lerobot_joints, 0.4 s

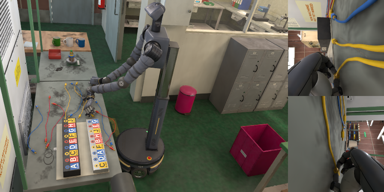R joints 19 2 -51 59 -49 -77 47, 527 -163 -4, 9 -76 -64, 99 3 11, 1, tips 17 35 106, 19 59 108, 6 43 73, -10 40 65, -21 39 59. L joints 32 1 -30 35 -38 -98 67, 475 325 -1, -57 52 -64, -58 -80 -14, 3, tips 17 -32 105, 18 -57 107, 6 -43 73, -10 -40 65, -21 -39 59. Torso joints 902. Base. Camera 307 1816 1237, -12 -82 -55, -99 4 14
{"right_j1.pos": 19.3, "right_j2.pos": 1.9, "right_j3.pos": -50.7, "right_j4.pos": 59.4, "right_j5.pos": -49.2, "right_j6.pos": -77.2, "right_j7.pos": 46.8, "right_grip.pos": 1, "right_thumb_x.pos": 16.5, "right_thumb_y.pos": 35.2, "right_thumb_z.pos": 105.6, "right_index_x.pos": 18.6, "right_index_y.pos": 59.5, "right_index_z.pos": 108.0, "right_middle_x.pos": 5.9, "right_middle_y.pos": 43.4, "right_middle_z.pos": 73.4, "right_ring_x.pos": -9.8, "right_ring_y.pos": 40.2, "right_ring_z.pos": 65.3, "right_little_x.pos": -21.4, "right_little_y.pos": 39.2, "right_little_z.pos": 58.8, "left_j1.pos": 31.5, "left_j2.pos": 1.2, "left_j3.pos": -30.3, "left_j4.pos": 35.3, "left_j5.pos": -38.2, "left_j6.pos": -98.4, "left_j7.pos": 67.5, "left_grip.pos": 3, "left_thumb_x.pos": 17.2, "left_thumb_y.pos": -32.1, "left_thumb_z.pos": 105.4, "left_index_x.pos": 18.4, "left_index_y.pos": -57.3, "left_index_z.pos": 107.4, "left_middle_x.pos": 6.2, "left_middle_y.pos": -43.3, "left_middle_z.pos": 73.4, "left_ring_x.pos": -9.9, "left_ring_y.pos": -40.3, "left_ring_z.pos": 65.3, "left_little_x.pos": -21.5, "left_little_y.pos": -39.2, "left_little_z.pos": 59.1, "t1.pos": 901.8, "forward.pos": 0.0, "left.pos": 0.0, "turn_left.pos": 0.0}

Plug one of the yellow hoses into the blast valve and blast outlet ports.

{"right_j1.pos": 18.6, "right_j2.pos": 2.5, "right_j3.pos": -51.0, "right_j4.pos": 61.0, "right_j5.pos": -50.3, "right_j6.pos": -77.7, "right_j7.pos": 47.7, "right_grip.pos": 0, "right_thumb_x.pos": 19.8, "right_thumb_y.pos": 54.2, "right_thumb_z.pos": 94.0, "right_index_x.pos": 22.3, "right_index_y.pos": 38.9, "right_index_z.pos": 94.8, "right_middle_x.pos": 6.0, "right_middle_y.pos": 43.4, "right_middle_z.pos": 68.9, "right_ring_x.pos": -9.8, "right_ring_y.pos": 40.1, "right_ring_z.pos": 61.0, "right_little_x.pos": -20.4, "right_little_y.pos": 39.1, "right_little_z.pos": 55.8, "left_j1.pos": 31.2, "left_j2.pos": 1.4, "left_j3.pos": -30.3, "left_j4.pos": 36.3, "left_j5.pos": -38.3, "left_j6.pos": -98.9, "left_j7.pos": 67.1, "left_grip.pos": 0, "left_thumb_x.pos": 18.1, "left_thumb_y.pos": -44.2, "left_thumb_z.pos": 99.9, "left_index_x.pos": 20.5, "left_index_y.pos": -45.2, "left_index_z.pos": 101.2, "left_middle_x.pos": 6.3, "left_middle_y.pos": -43.4, "left_middle_z.pos": 68.9, "left_ring_x.pos": -9.9, "left_ring_y.pos": -40.2, "left_ring_z.pos": 60.8, "left_little_x.pos": -20.5, "left_little_y.pos": -39.2, "left_little_z.pos": 56.1, "t1.pos": 902.0, "forward.pos": 0.0, "left.pos": 0.0, "turn_left.pos": 0.0}
